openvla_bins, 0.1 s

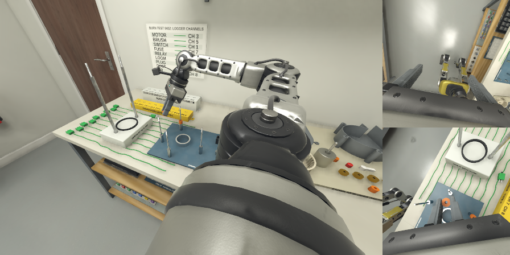R -108 -69 566, -45 78 44, -28 -59 76, 18. L -304 112 -79, 0 79 62, 41 -56 72, 110. Base. Head -66 38. Camera 482, 0 -79 -62

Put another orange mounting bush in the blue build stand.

128 128 128 128 128 128 1 128 128 128 128 128 128 255 132 128 128 128 128
